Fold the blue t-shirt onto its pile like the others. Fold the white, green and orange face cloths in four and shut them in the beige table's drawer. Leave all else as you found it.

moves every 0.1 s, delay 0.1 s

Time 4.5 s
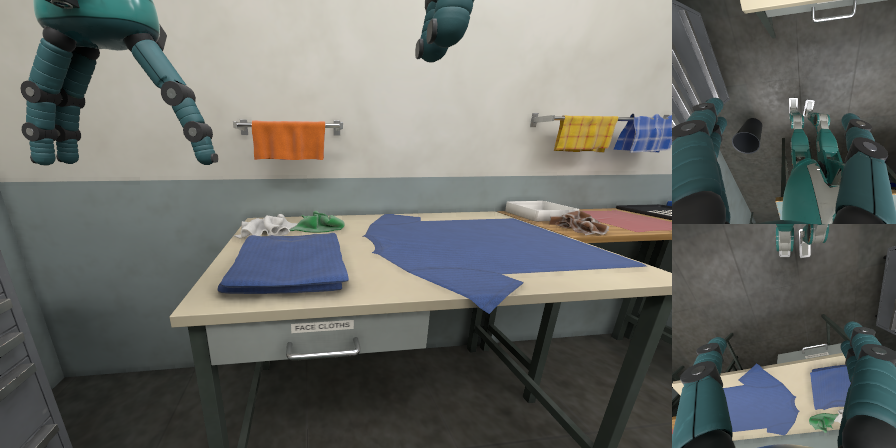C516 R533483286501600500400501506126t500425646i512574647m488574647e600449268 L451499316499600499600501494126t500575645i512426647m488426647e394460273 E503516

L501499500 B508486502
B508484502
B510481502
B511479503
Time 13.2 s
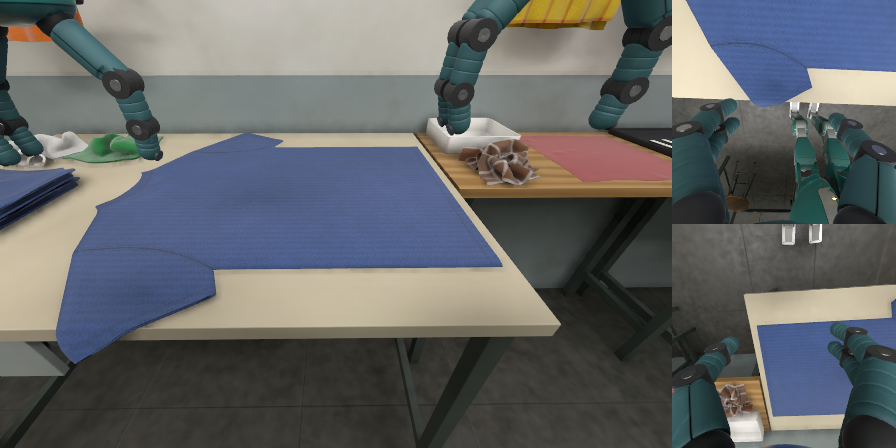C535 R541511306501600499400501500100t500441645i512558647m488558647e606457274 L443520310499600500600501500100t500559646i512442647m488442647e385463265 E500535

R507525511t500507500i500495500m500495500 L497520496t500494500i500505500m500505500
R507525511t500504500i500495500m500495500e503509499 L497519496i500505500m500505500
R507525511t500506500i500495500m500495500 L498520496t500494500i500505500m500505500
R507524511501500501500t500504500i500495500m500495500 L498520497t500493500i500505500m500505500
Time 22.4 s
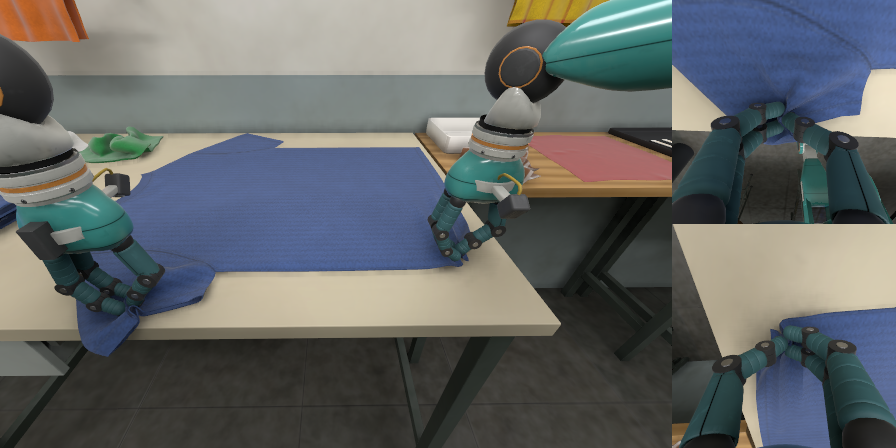C535 R548563327499600500400499500000t500496642i512508645m488507644e599484276 L438564304500600500600500500000t500506641i512493644m488493644e383484259 E500535

R500495500 L500494500
R501492500 L501492500
R501492500m500482491 L501491500
R500493500 L500492500
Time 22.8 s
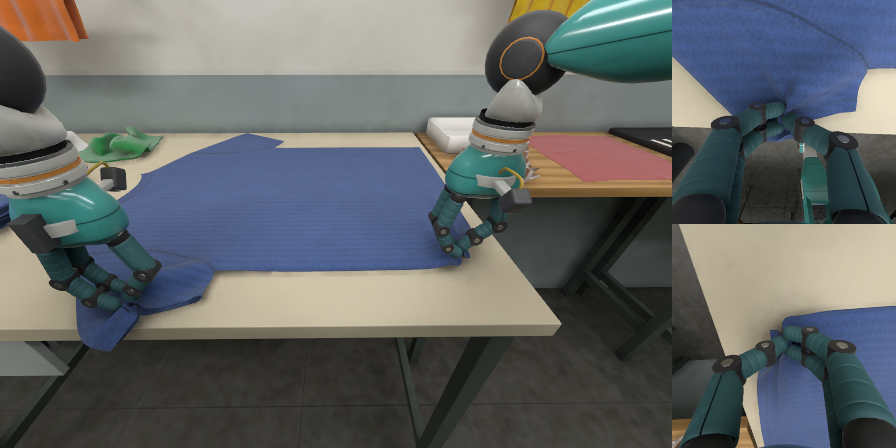C535 R548560327499600500400499500000t500496642i512507645m488507645e599483276 L438561304500600500600500500000t500506641i512493644m488493644e382483258 E500535

R499494500 L500494500
R500495500500500499500 L500495500
R500496500 L500496500
R500497500 L500497500
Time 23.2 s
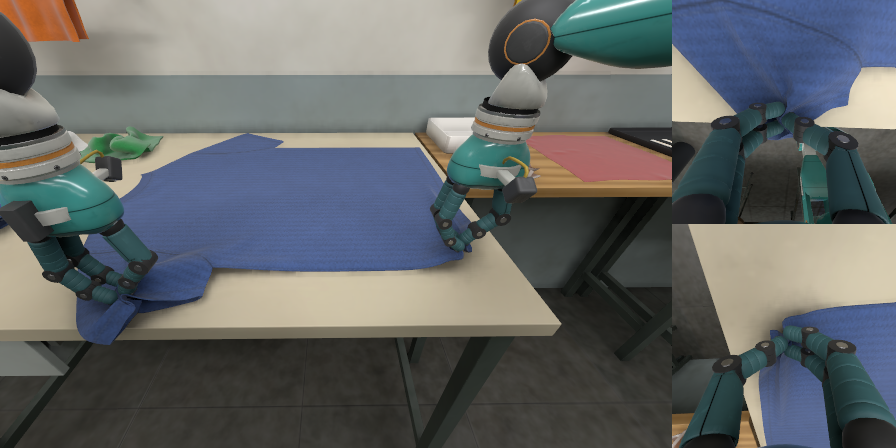C535 R548558327500600500400500500000t500496642i512507645m488507645e599481276 L438558304500600500600500500000t500506641i512493644m488493644e382481258 E500535

hold
hold
hold
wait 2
R500500495 L500500495
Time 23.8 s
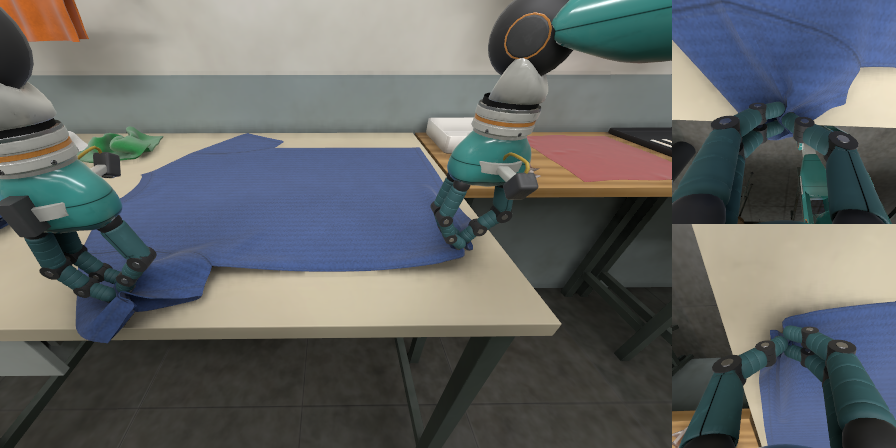C535 R548557327500600500400500500000t500496642i512507645m488507645e599481276 L438557304500600500600500500000t500506641i512493644m488493644e382481258 E500535

R500501490 L500500490e496495496
R500501484 L500501484
R500501480 L500501481
R500502478 L499502478
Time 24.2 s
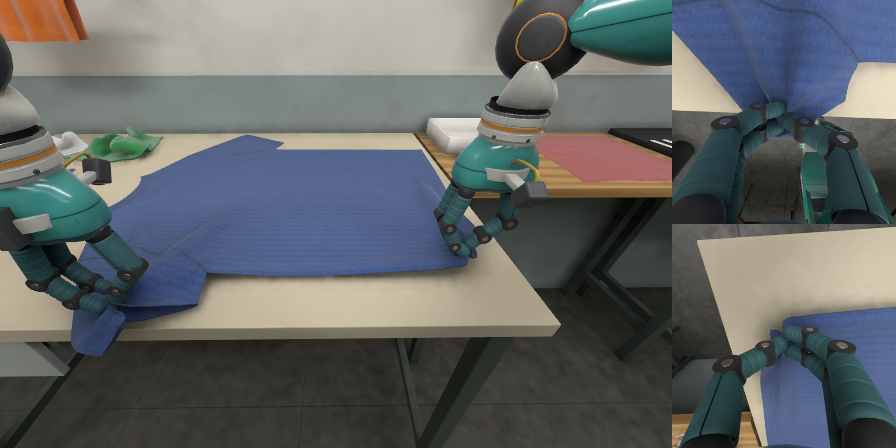C535 R547557321500600501400500500000t500496642i512507645m488507645e602481275 L438558299500600500600500500000t500506641i512493644m488493644e380480257 E500535

R500500479 L500500479
R500500479 L500500479
R500501479 L500501479
R500501479499500500500e509497495 L500501478
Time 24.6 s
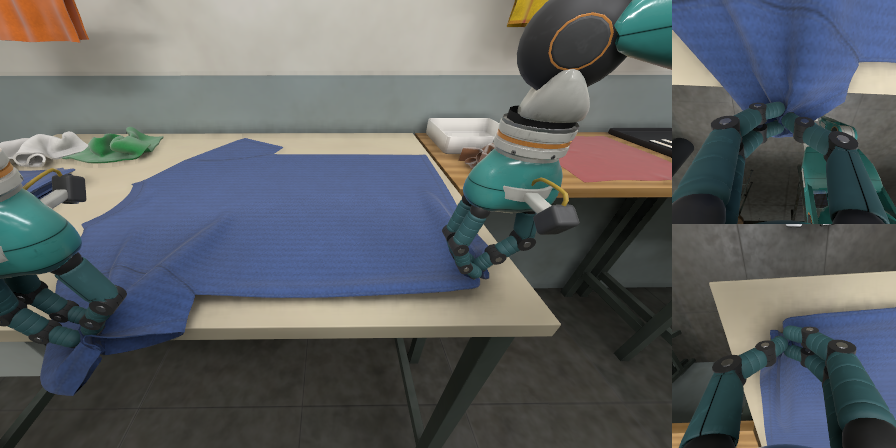C535 R548557312500600501400500500000t500496642i512507645m488507645e607481271 L438558289500600500600500500000t500506641i512493644m488493644e377479253 E500535

R500501479 L500500479
R499501479 L500501479
R500501479 L500501479
R500501479 L500500479
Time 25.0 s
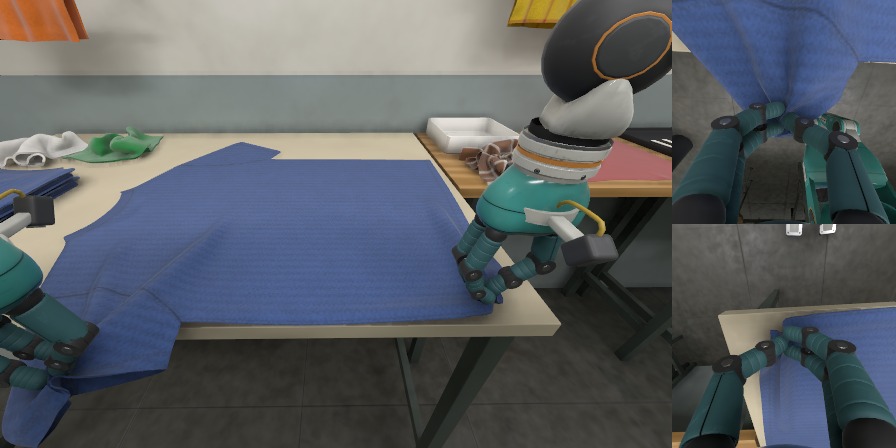C535 R547558303500600500400500500000t500496642i512507645m488507645e610480269 L438558280500600500600500500000t500506641i512493644m488493644e374479249 E500535

R500501479 L500500479
R500501479 L499501479
R500500479 L500501479
R500501479 L500500479
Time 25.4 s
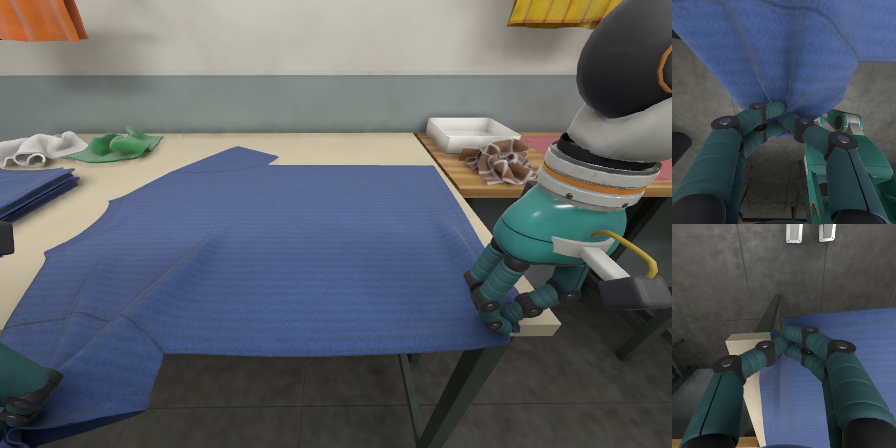C535 R547558293500600500400500500000t500496642i512507645m488507645e613480266 L438558271500600500600500500000t500506641i512493644m488493644e372478245 E500535

R500501480 L500500479
R500501483 L500501482
R500500486 L500501486
R500500490 L500500490
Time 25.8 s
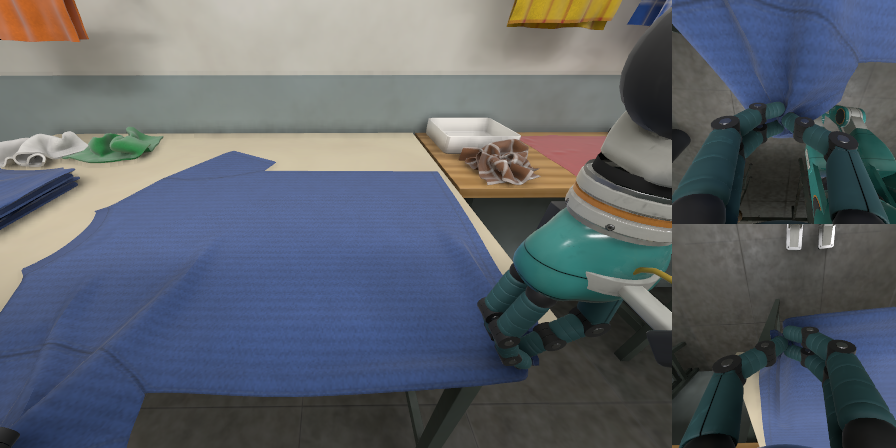C535 R547558285500600500400500500000t500496642i512507645m488507645e616481264 L438558263500600500600500500000t500506641i512493644m488493644e370478242 E500535

R500501493 L500500493
hold
R500500499
L500500500
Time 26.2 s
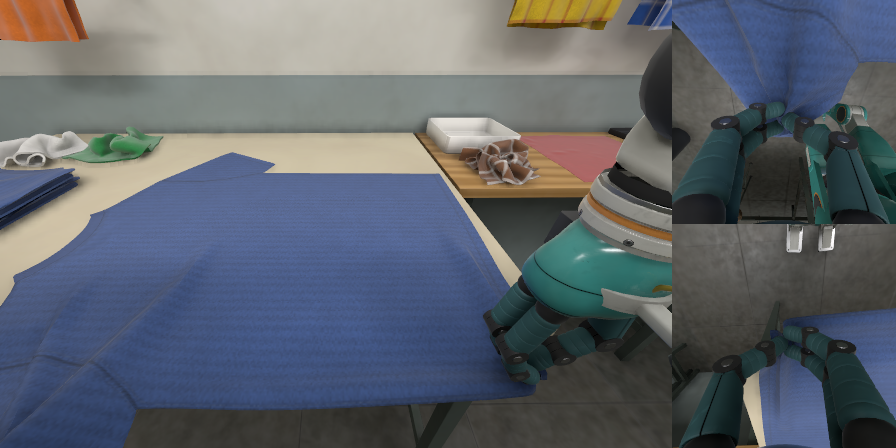C535 R547558283501600500400501500000t500496642i512507645m488507645e616482263 L438558260500600500600500500000t500506641i512493644m488493644e369478240 E500535

hold
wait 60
R500498500 L500495500
R500496500499500500500 L500490500
R500494501498500500500 L501488501e498504495
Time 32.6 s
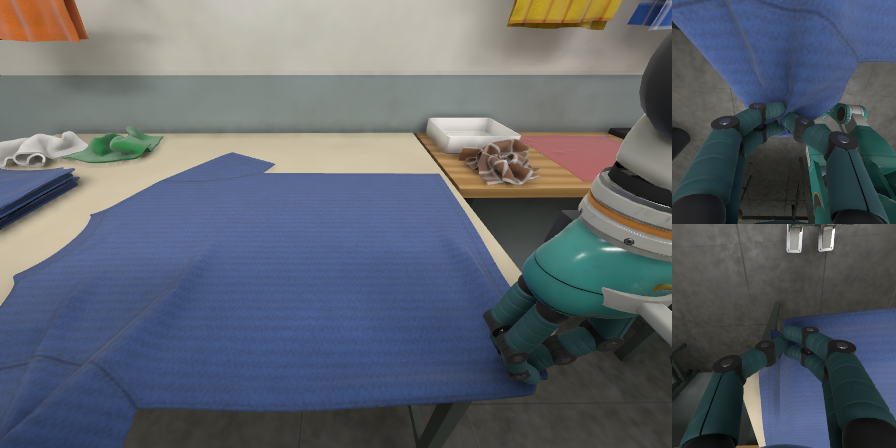C535 R547558283500600500400500500000t500496642i512507645m488507644e617481263 L438558260500600500600500500000t500506641i512493644m488493644e369478240 E500535

R500494502498500500500 L501487502e498521486
R500494502498500500500 L500486503e500537480
R500494502498500500500 L499485504e504543480
R500494502498500500500 L499486504e505530489
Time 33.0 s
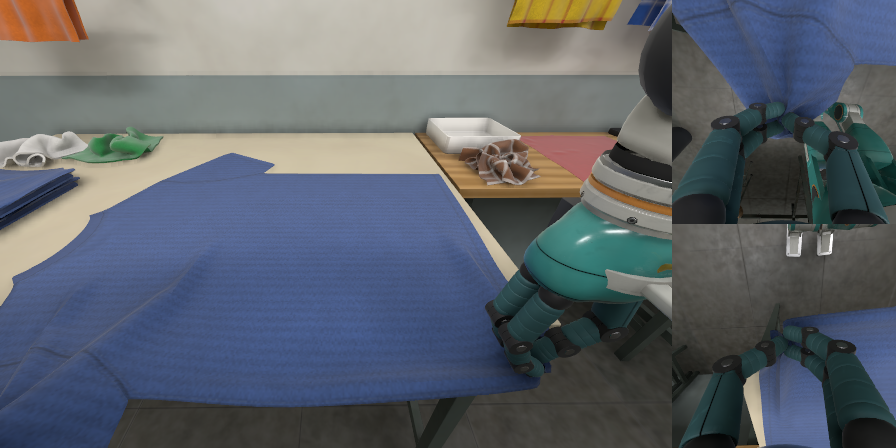C535 R547555283500600497400500500000t500496642i512507645m488507644e616480264 L438552261500600500600500500000t500506641i512493644m488493644e369486235 E500535

R500492504498500500500 L499484507e503508500
R500493505497500500500 L500483509
R499494505497500500500 L500483510
R500493506497500500500 L500483512
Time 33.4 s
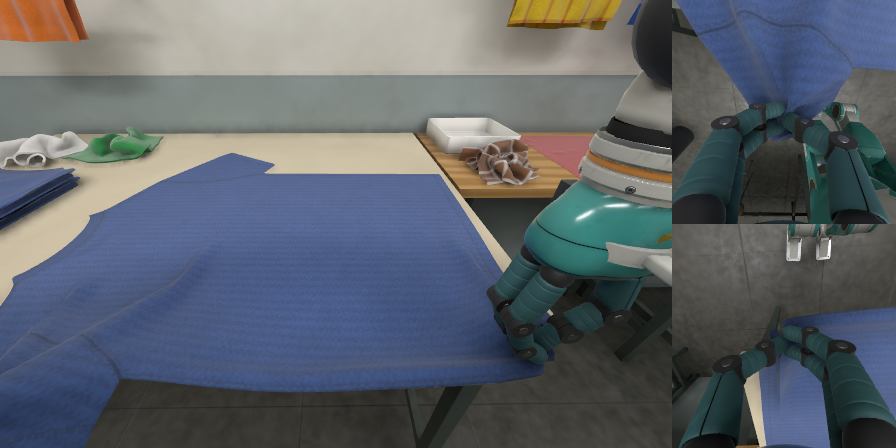C535 R547553285500600493400500500000t500496642i512507645m488507645e616478265 L438545264500600500600500500000t500506641i512493644m488493644e370492234 E500535

R500492507497500500500 L500483514
R500493508497500500500 L500483516
R500494509497500500500 L500483518
R501494511498500500500 L500484520
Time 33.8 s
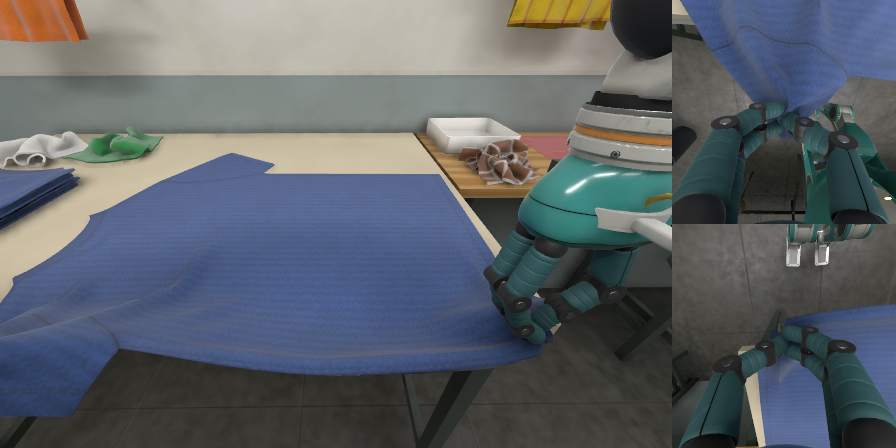C535 R547549287500599489400500500000t500496642i512507645m488507645e614476266 L438537270500600500600500500000t500506641i512493644m488493644e371489239 E500535

R500494511498500500500 L501485522e504489515
R500494512497500500500 L501486524e504484516
R500495513497500500500 L500487526e505488515
R500495514497500500500 L500489527t500481489e507491515
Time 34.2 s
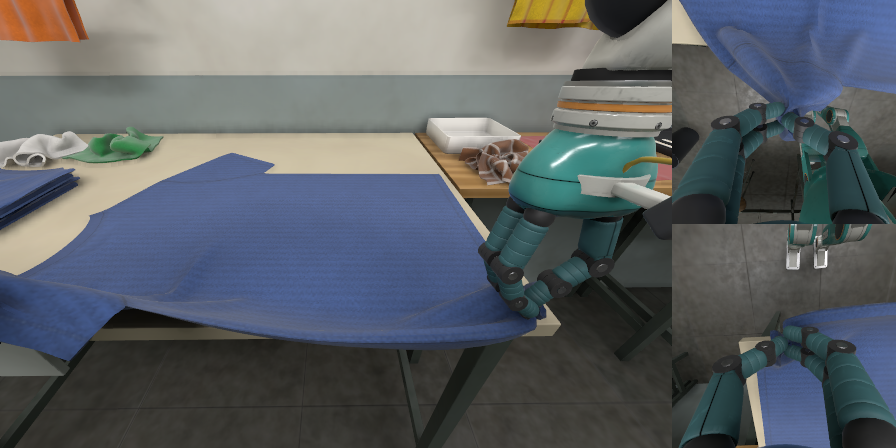C535 R547547292500599485400500500000t500496642i512507645m488507645e612475268 L438530279500600500600500500000t500506641i512493644m488493644e373484245 E500535

R500496514497500500500 L500490528e506487516
R500497515497500500500 L500491530e507488516
R500498515496500500500 L500494531m500516492
R500498516497500500500 L501495532i500517492
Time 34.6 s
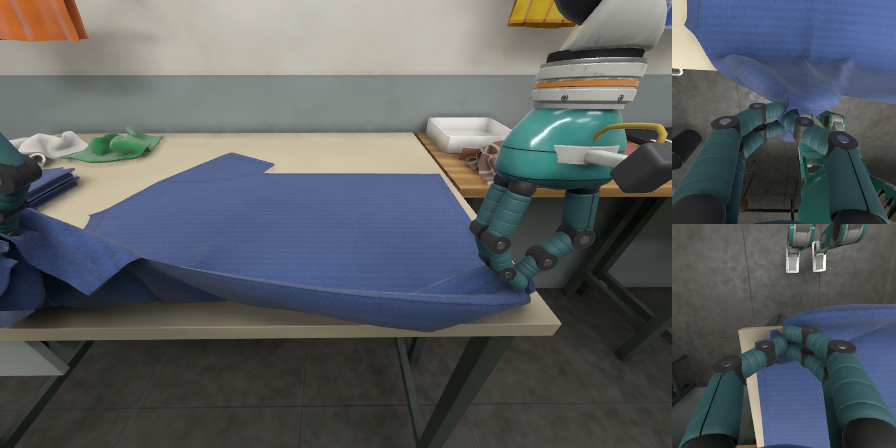C535 R547545298500598480400500500000t500496642i512507645m488507645e609475271 L438526292500600499600500500000t500506641i512493644m488493644e376479252 E500535

R500500516497500500500 L500497533501500500500
R501501516497500499500e488498508 L500500532
R500501516497500500500 L500502532
R500501516497500500500 L500503532
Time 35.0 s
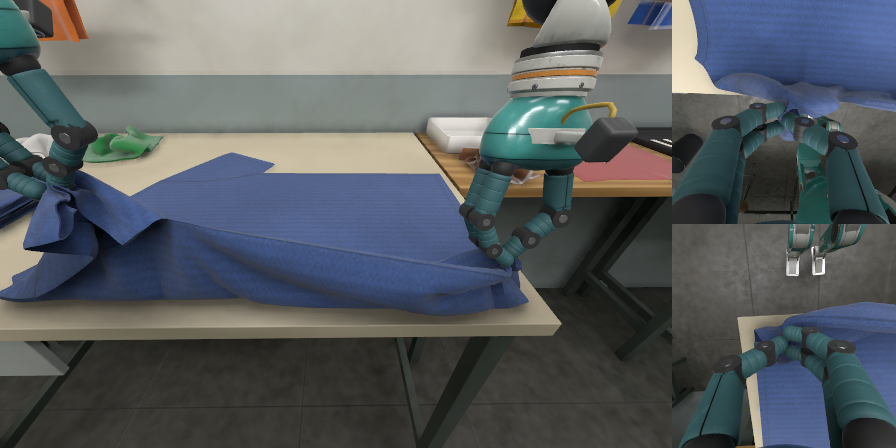C535 R547544305500597474400500500000t500496642i512507645m488507645e604475274 L438525306500600500600500500000t500506642i512493644m488493644e382479259 E500535

R500503515497500500500 L501505532
R500504515497500500500 L501508531
R501504515497500500500 L500509530
R500505514497500499500 L500511528
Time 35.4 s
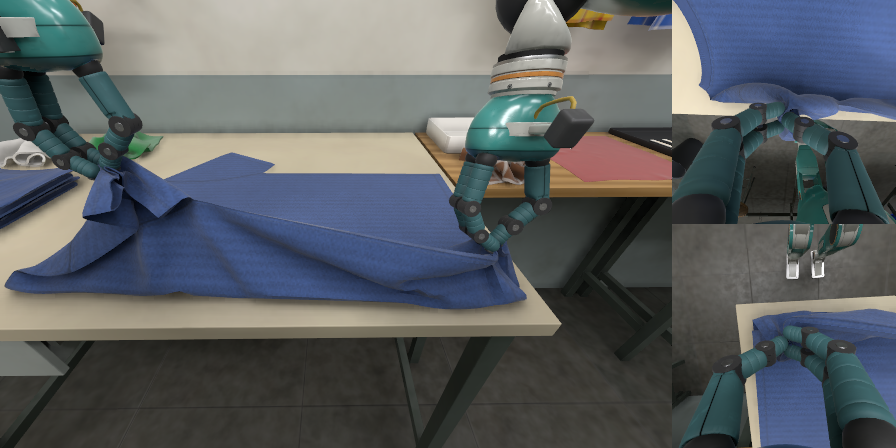C535 R547546312500595469400500500000t500496642i512507645m488507645e599476278 L438527320500600499600500500000t500506642i512493644m488493644e389480266 E500535

R500506513498500499500 L500512526
R500507512498500500500 L500514524501500500500
R500507511497500500500 L500514523
R500507510497500500500 L501515521
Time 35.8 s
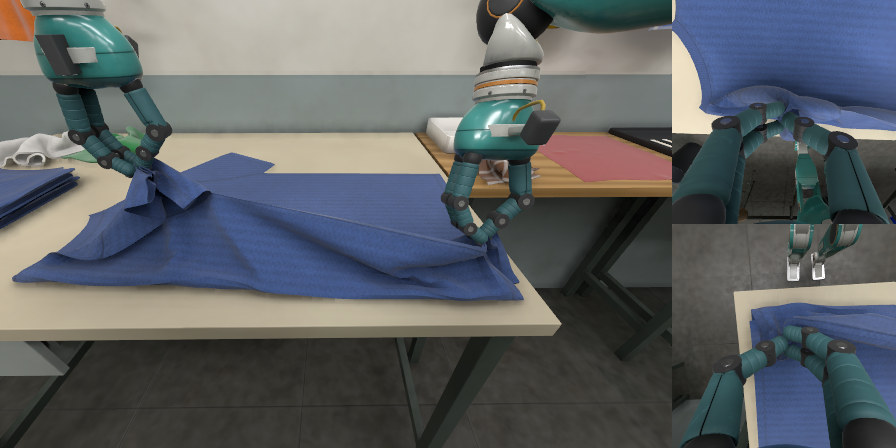C535 R548548318500594465400500500000t500496642i512507645m488507645e592478280 L438533332500600500600500500000t500506642i512493644m488493644e396482271 E500535

R500507510497500500500 L501516520
R500508509497500500500 L500517518
R500508508498500499500 L500518515
R500508506498500499500 L500517513
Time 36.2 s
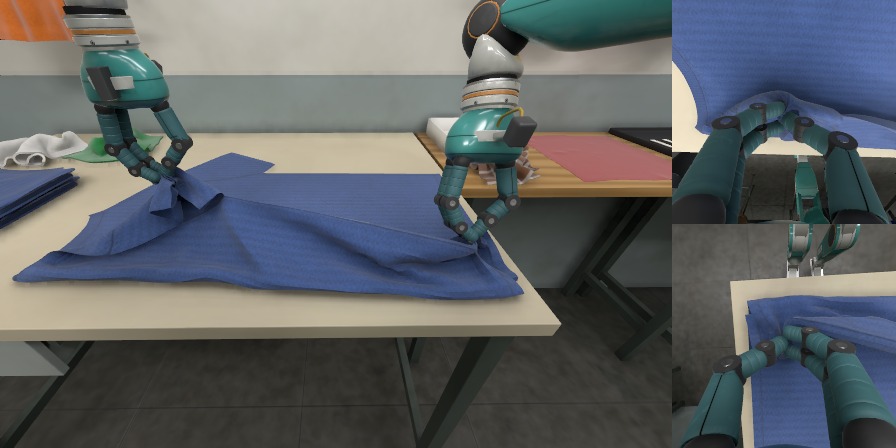C535 R547551322500592460400500500000t500496642i512507645m488507645e584481283 L438540341500600500600500500000t500506642i512493644m488493644e403483275 E500535

R500507505498500500500 L500517512
R500507505498500500500 L500517510
R500507505498500500500 L500516508
R500507503498500500500 L500516506
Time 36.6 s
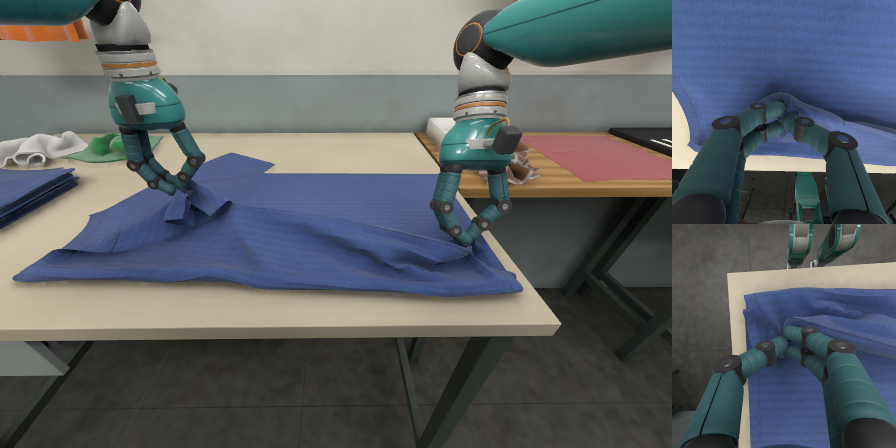C535 R548554325500590457400500500000t500496642i512507645m488507645e577483284 L438548346500600500600500500000t500506642i512493644m488493644e409486278 E500535

R500507502498499500500 L500516505
R500507502498499500500 L500515503
R500506502498500499500 L500513502
R500505501 L500513502
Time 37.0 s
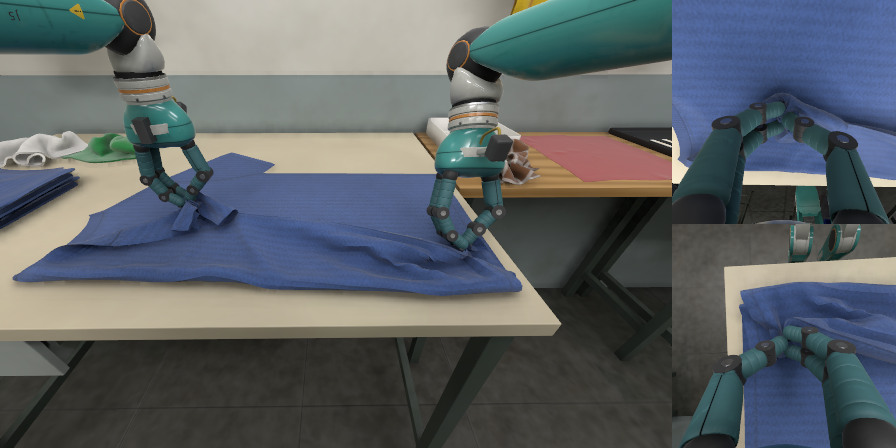C535 R548557326500589454400500499000t500496642i512507645m488507645e570485285 L438555348500600500600500500000t500506642i512493644m488493644e413488279 E500535

R500505500499500500500 L500511501
L500507500
hold
hold
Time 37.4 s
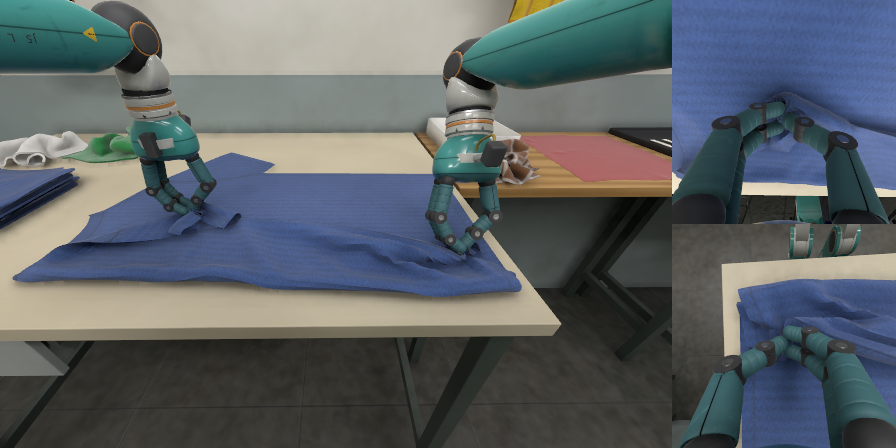C535 R547559326500588452400500500000t500496642i512507645m488507645e565486285 L438559348500600500600500500000t500506642i512493644m488493644e415490279 E500535

hold
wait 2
R500499500 L500495499499500500500
R500496499 L500490497498500500500
R501493498 L500486495496500500500
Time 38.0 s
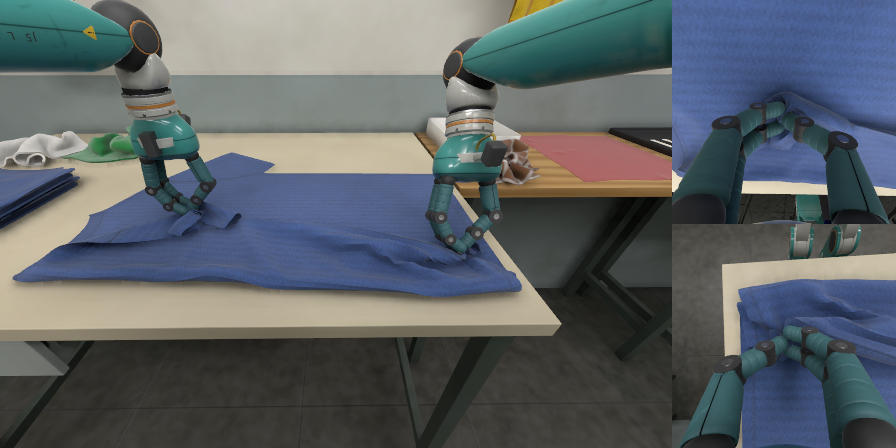C535 R548559326500588452400500500000t500496642i512507645m488507645e565486285 L438558348500600499600500500000t500506642i512493644m488493644e415489279 E500535

R501492496 L500484491495500500500
R501493494 L500483488494500500500
R500493493 L500485486494500500500
R500493493 L500486486494500500500
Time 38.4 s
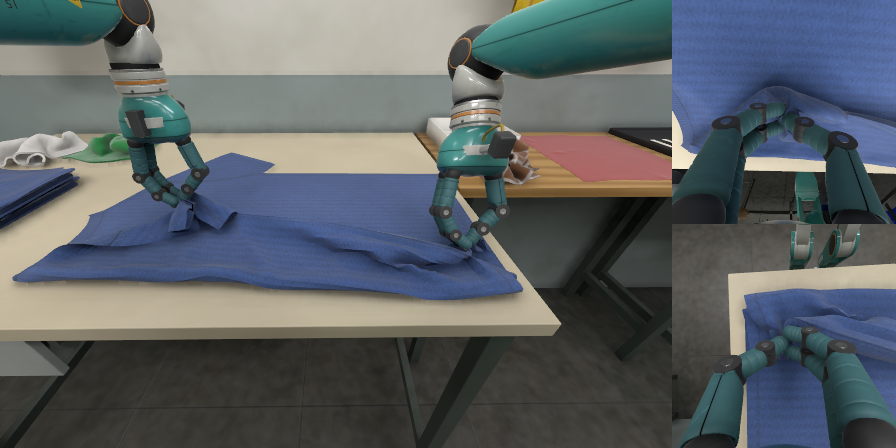C535 R548556324501588453400501500000t500496642i512507645m488507645e572485284 L438551344500600491600500500000t500506642i512493644m488493644e413486279 E500535

R501493492 L499486485495500500500
R501495491 L500488484495500500500
R500496491499500501500 L500490482495500500500
R500496491e512495498 L500491482495500500500
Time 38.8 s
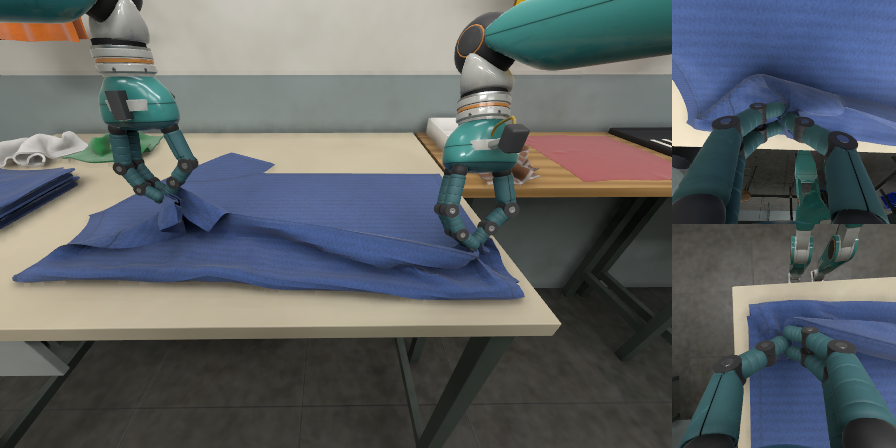C535 R548553320500588452400500500000t500496642i512507645m488507645e579483283 L438545337500599484600500500000t500506642i512493644m488494644e409485278 E500535

R501496490 L499491481495500500500e491503494
R501496490 L500492481496500500500e490503493
R500497489 L500493481496500500500e488497494
R500498489 L500494480496500500500e486492495
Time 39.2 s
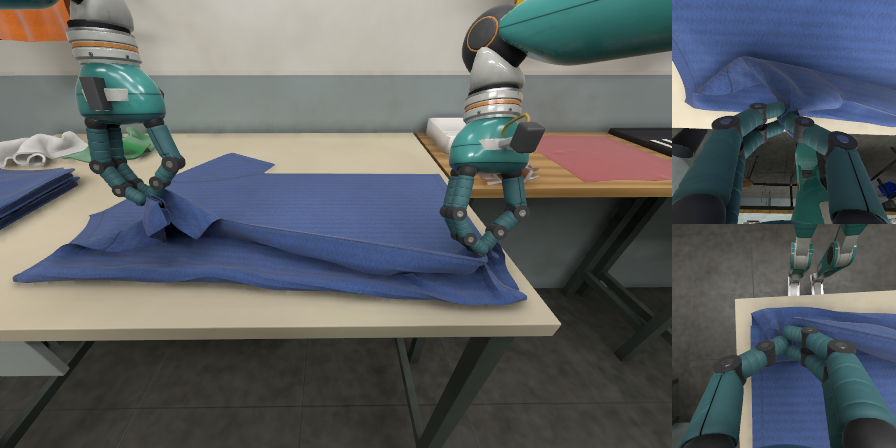C535 R548551316500588452400500500000t500496642i512507645m488507645e585482282 L438542328500598478600500500000t500506642i512493644m488494644e404485275 E500535

R501498489 L500494480496500500500e486489495
R501497488 L500495480497500500500e487489494
R500497489 L500495481497500499500e488493494
R500499491 L500496483497500499500e491495495
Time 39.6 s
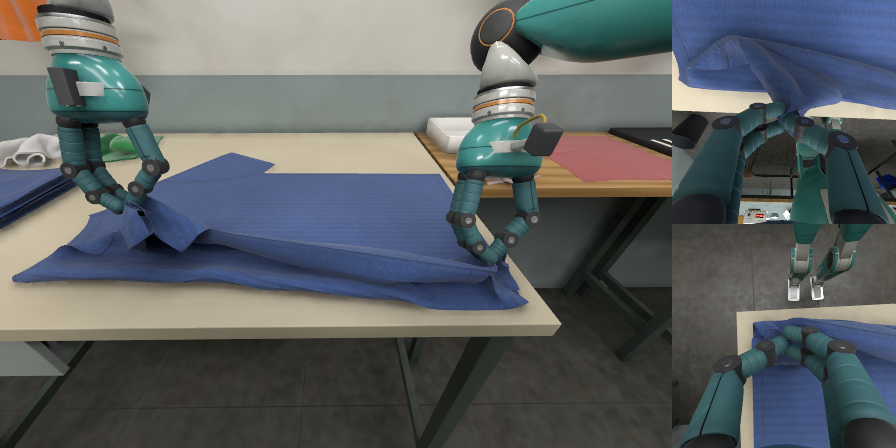C535 R549550311500588452400500500000t500496642i512507645m488507645e590481280 L438539319500597474600500500000t500506642i512493644m488494644e398481273 E500535

R500500492 L500498487497500500500e493495496
R501498495 L500497491e495493498
R501500496 L500499493e496495498
L500499497499500500500e498497499
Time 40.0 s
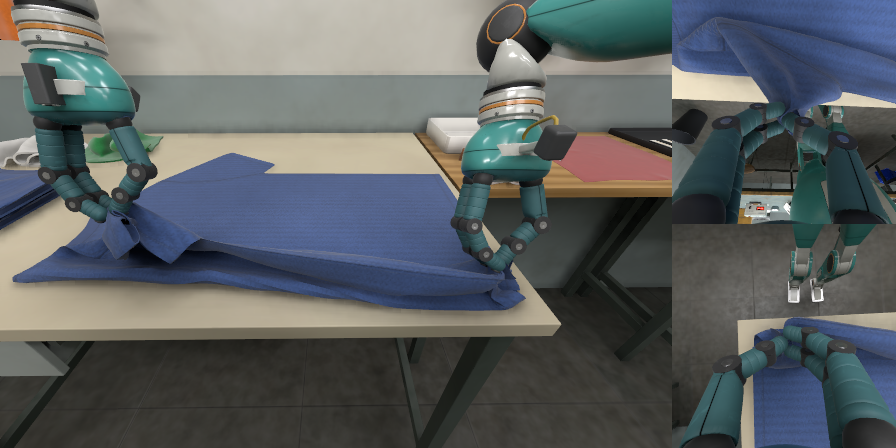C535 R549550308500588452400500500000t500496642i512507645m488507645e593481279 L438538314500596471600500500000t500506642i512493644m488494644e395479271 E500535

hold
hold
hold
hold
hold
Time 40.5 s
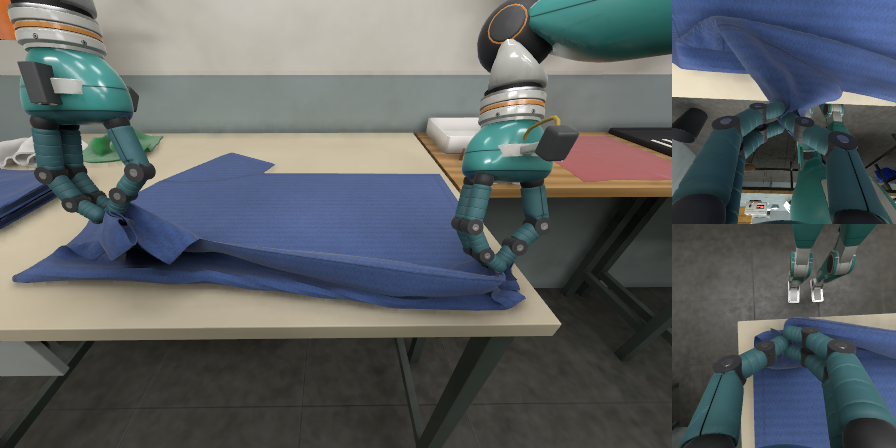C535 R549550307500588452400500500000t500496642i512507645m488507645e594481279 L438538313500596470600500500000t500506642i512493644m488494644e394478271 E500535

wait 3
R500500498 L500499495
R499500496501500500500 L500498490501500500500
R500499495 L499497485
R500499493501500500500 L499497482501500500500
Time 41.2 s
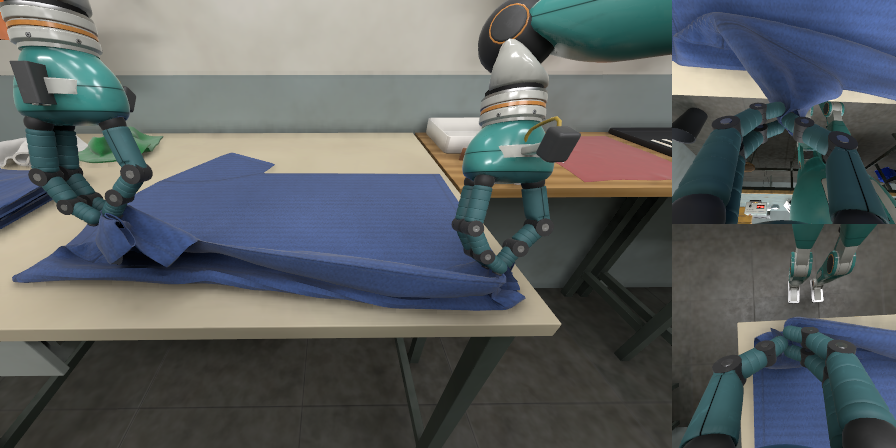C535 R548550307500588452400500500000t500496642i512507645m488507645e594481278 L438537311500596471600500500000t500506642i512493644m488494644e393478270 E500535

R500499492501500500500 L500497480
R500499492501500500500 L500496479501500500500
R500499492502500500500 L500495480
R500499492 L500496480501499500500
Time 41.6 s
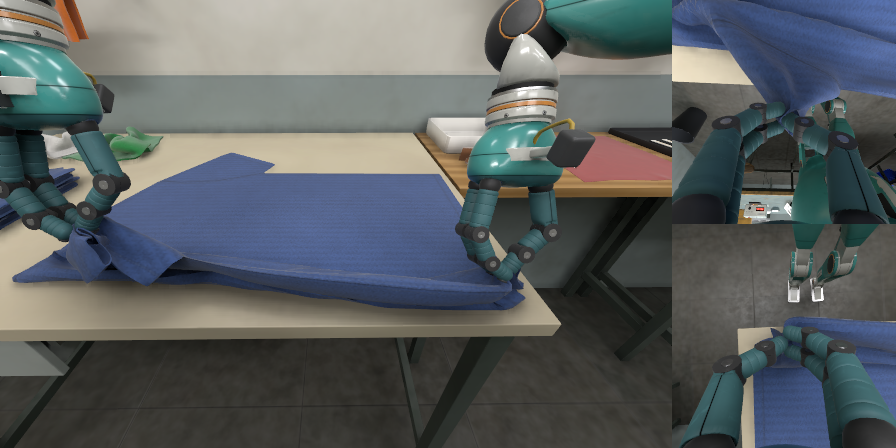C535 R548549304500589454400500499000t500496642i512507645m488507645e597481277 L438536303500596473600500500000t500506642i512493644m488494644e387477265 E500535

R500499492501500500500t500520488 L500496480502499499500
R499499493502500500500 L500495480502500499500
R499498493502501500500 L500494480502500500500
R500498492502501500500 L500493481
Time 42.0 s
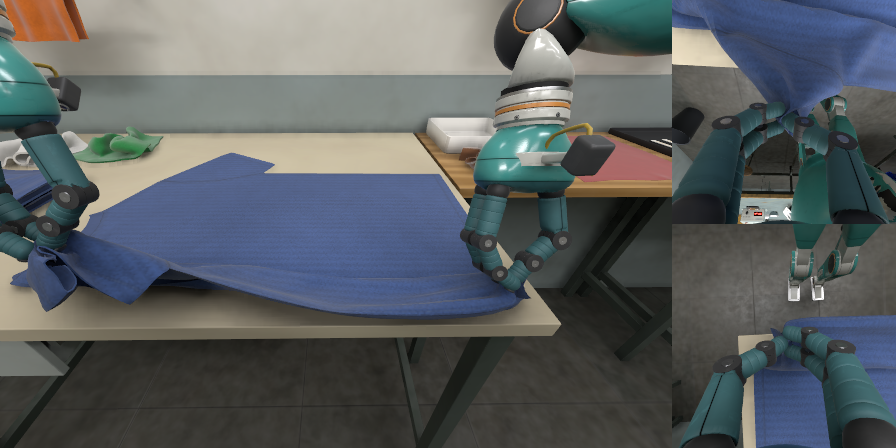C535 R548549300500590457400500499000t500496642i512507645m488507645e601480275 L438534294500597476600500501000t500506642i512493644m488494644e382475260 E500535

R500497494 L500489486501500500500
R500495497 L500487492500500500500
R500494501498500500500 L500487503497500500500
R500495504496499500500 L500488513495500500500
